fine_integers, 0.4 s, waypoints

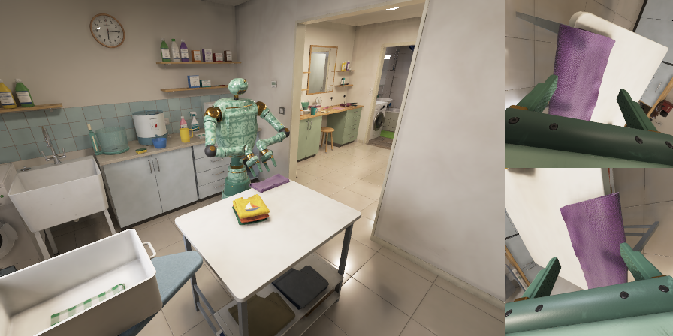R 419 -83 896, 65 1 -76, -76 -2 -65, 92. L 416 65 898, 65 0 -76, 76 2 65, 92. Base. Camera 1688 -1087 1637, -73 55 -40, 61 79 -2
41929,-8293,89566,-18339,17884,-6714,9238,41564,6512,89758,17899,18353,6610,9230,0,0,0

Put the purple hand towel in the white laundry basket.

41669,-8126,85632,-18102,17655,-6948,9238,41274,6804,85765,17671,18021,6891,9230,0,-4,0
